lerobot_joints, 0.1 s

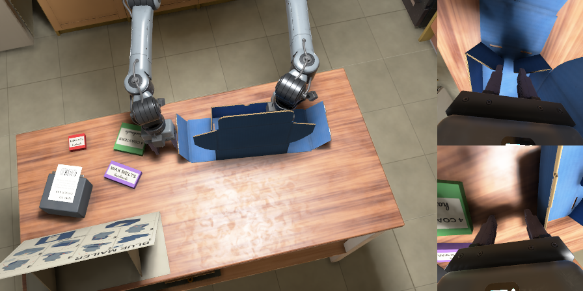R joints 0 -4 17 82 -20 -71 11, 450 -276 22, 19 13 -97, 16 97 16, 60. L joints 14 -5 -10 73 -35 -86 -52, 483 78 79, 0 -9 -100, 99 -14 2, 34. Torso joints 787. Base. Camera 1029 -225 1343, -38 8 -92, 25 97 -2
{"right_j1.pos": -0.4, "right_j2.pos": -4.4, "right_j3.pos": 17.3, "right_j4.pos": 82.5, "right_j5.pos": -19.6, "right_j6.pos": -71.3, "right_j7.pos": 11.4, "right_grip.pos": 64, "left_j1.pos": 14.0, "left_j2.pos": -5.4, "left_j3.pos": -9.8, "left_j4.pos": 72.8, "left_j5.pos": -35.5, "left_j6.pos": -85.7, "left_j7.pos": -52.0, "left_grip.pos": 36, "t1.pos": 786.5, "forward.pos": 0.0, "left.pos": 0.0, "turn_left.pos": 0.0}

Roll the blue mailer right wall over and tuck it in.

{"right_j1.pos": -1.7, "right_j2.pos": 2.1, "right_j3.pos": 1.1, "right_j4.pos": 82.2, "right_j5.pos": -7.4, "right_j6.pos": -70.2, "right_j7.pos": 15.7, "right_grip.pos": 64, "left_j1.pos": 13.9, "left_j2.pos": -4.8, "left_j3.pos": -10.4, "left_j4.pos": 71.4, "left_j5.pos": -35.0, "left_j6.pos": -84.9, "left_j7.pos": -51.9, "left_grip.pos": 37, "t1.pos": 785.6, "forward.pos": 0.0, "left.pos": 0.0, "turn_left.pos": 0.0}
